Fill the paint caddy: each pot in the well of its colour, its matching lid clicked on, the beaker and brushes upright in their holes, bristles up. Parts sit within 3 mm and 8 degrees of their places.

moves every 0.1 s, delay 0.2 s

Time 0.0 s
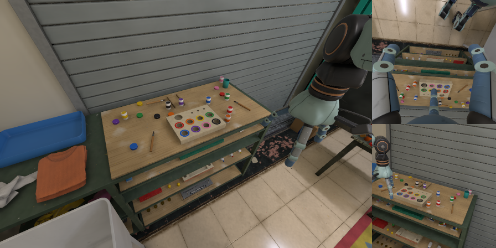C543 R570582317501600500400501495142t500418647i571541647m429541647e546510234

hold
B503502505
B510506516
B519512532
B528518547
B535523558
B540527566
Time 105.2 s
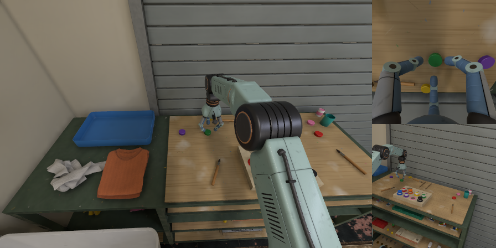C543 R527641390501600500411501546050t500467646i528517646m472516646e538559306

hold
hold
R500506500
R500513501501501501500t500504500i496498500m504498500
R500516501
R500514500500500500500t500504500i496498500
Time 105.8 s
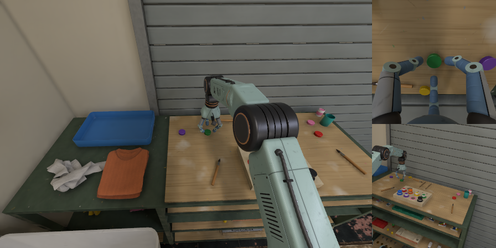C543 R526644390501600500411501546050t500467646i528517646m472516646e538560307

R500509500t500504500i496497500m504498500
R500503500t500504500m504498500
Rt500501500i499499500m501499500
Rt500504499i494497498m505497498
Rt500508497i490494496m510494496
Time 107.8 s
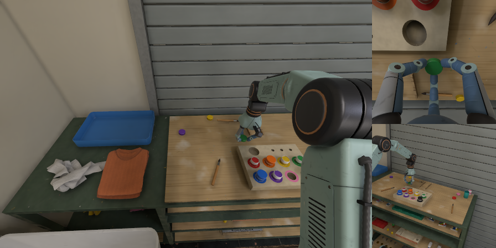C543 R565638369500600501411499546031t500476646i520512646m480511645e555538290

R547492475
R548492474
R548493474
R548494474
R547496474500499500500
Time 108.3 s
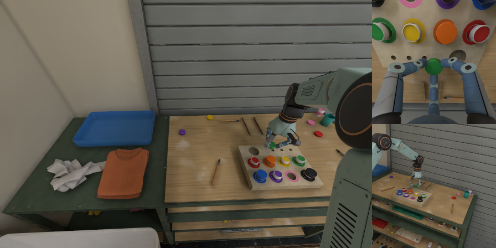C543 R594633354500600501411500545031t500476646i520512646m480511645e563531282

R544498477
R539501480
R526507486
R512511493
R504508498
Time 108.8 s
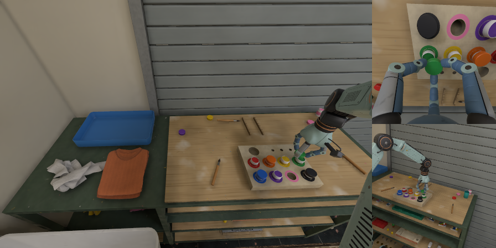C543 R616631342499600501410499544031t500476646i520512646m480511645e572530277

hold
hold
hold
R499501501498500499500
R500503501
R500505501499500499500
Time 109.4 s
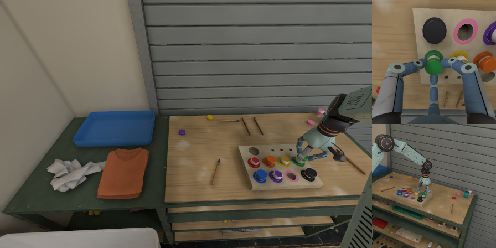C543 R620635340500600501410500544031t500476646i520512646m480511645e574531278

R500507500t500517492i479486488m521488489
R500509500t500528485i467479476m532481477
R500511500t500533480i462477468m537478469
R500513500m537479470
R500518499i462477469m536479472
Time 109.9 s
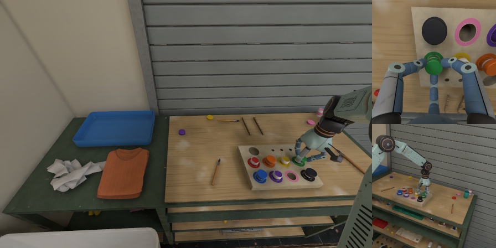C543 R619637340501600499410502544031t500476646i520512645m480511645e574532280

R500517499499500501500t500534479i460477467m538478468
R500515500t500535477i459476464m540477465
R500507500t500536476i458475462m541476463
R499499499t500534479i459476466m539477467
R499496500t500531483i463478472m535479473
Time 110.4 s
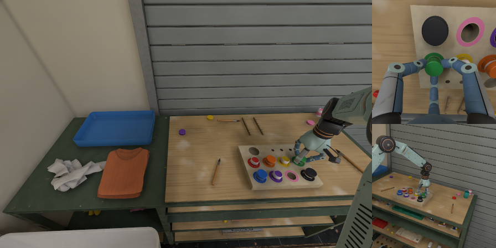C543 R620639341502600499410502544029t500477645i520512644m482511644e575533281

R500493500t500528485i466479475m533481476
R500494500t500525487i469480478m530483479
R500497500t500523489i471482481m528484482
R500499500t500522490i473483483m526486484
Rt500521490i474484484m525486485
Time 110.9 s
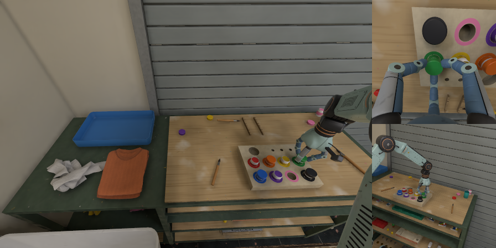C543 R619637340501600498410502544030t500477645i520513645m481511645e574532279

R500500500t500516493i481488490m519490490
R500504500t500506498i493496497m507496497
R500508500t500499500i500501500m499500500
Rt500497500i502502500m498501500
R500501500t500496500i503502500m497502500
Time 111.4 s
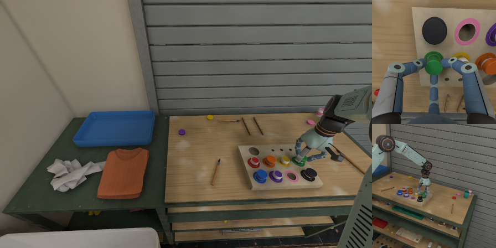C543 R619637340501600498410502544031t500476646i521512646m481511645e574532279

R500500500
R500498500m498501500
R500491500t500499500i502501500m497502500
R498483501t500497501i504502501m495503501
R489475504
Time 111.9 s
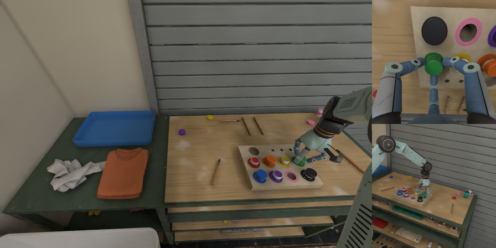C543 R619638340501600498410502544039t500471646i524515646m477513645e574533280

R477471509t500497501
R464481514m498501501
R454495518499499501500t500499500i501500500
R449503521
R448506521
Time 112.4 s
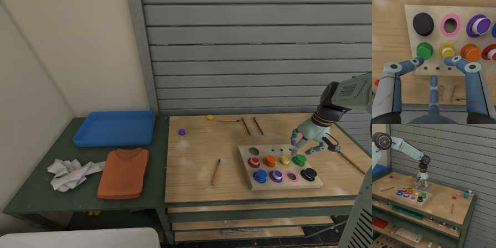C543 R613627343501600498410502544048t500468647i527516647m473516646e568528277

R449506519
R449506520
R450506520500499501500
R449506520
R449506520
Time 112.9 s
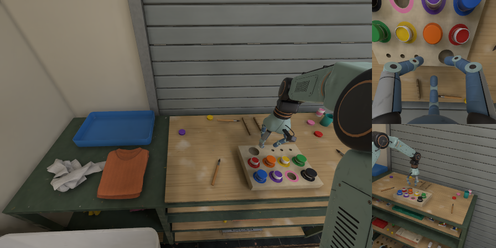C543 R582629355501600497410502543049t500467647i528516647m472516647e559530281

R449506520
R450505520
R450506520
R450506520501500500500
R450506520
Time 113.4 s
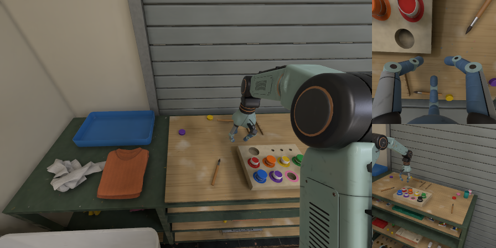C543 R554632366501600497410502543049t500467647i528516647m472516647e550535288

R449506520
R449506520
R450506520
R450506519501501501500
R449506520502501501500
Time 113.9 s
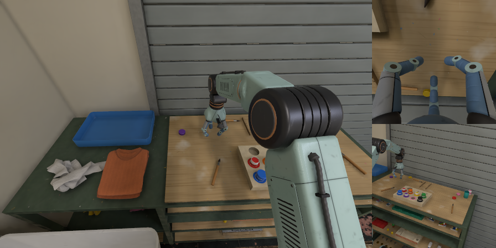C543 R526635377501600498410502543049t500467647i528516647m472516647e538546297

R450506520
R453507519
R458508517501501500500
R472511511
R486513505
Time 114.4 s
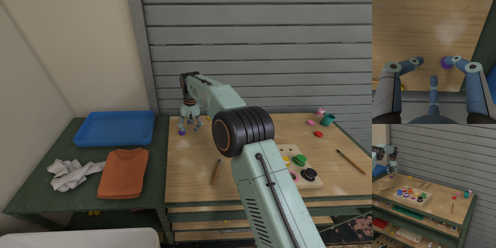C543 R499638388501600499410501544049t500467647i528516647m472516647e525565306

R496508502501500501500
hold
hold
R501507500
R502513500t500505500i496497500m505497500
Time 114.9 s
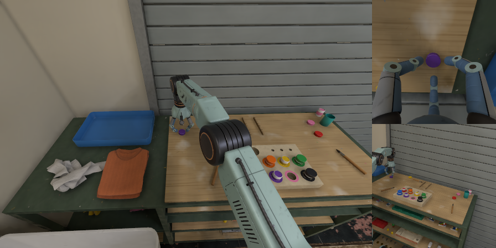C543 R491643391500600500410500544049t500467647i528516647m472516647e520576309

R501515500
R501514500t500505500i496498500
R500509500t500505500i496498500m504498500
Rt500503499i496498499m504498499
Rt500502500i497499500m502499500
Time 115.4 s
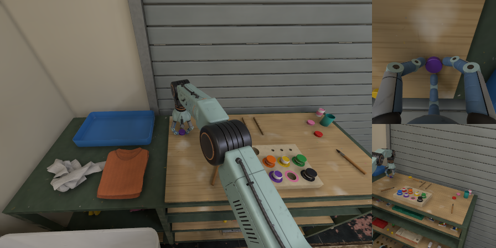C543 R491649391500600500410500544040t500472647i525514647m476514647e520576309

Rt500504498i496498498m505497498
Rt500507497i491495496m509495496
Rt500510496i488493494m513493494
R501499500t500511496i487492494m514492493
R502493499t500514495i483490492m517490492
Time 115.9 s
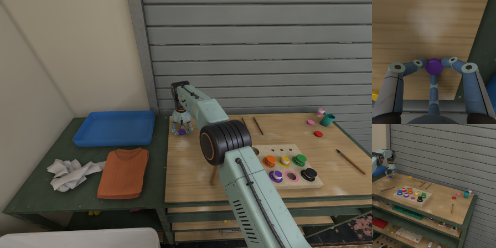C543 R491650391500600500410500544034t500475646i522513646m478512646e520576309

R506486496500499500500t500514494i482489491m518490491
R518483487500498500500
R531485478500496500500i483489492m517491492
R539487472499495500500t500512495i484490493m516491493
R543490469499495500500
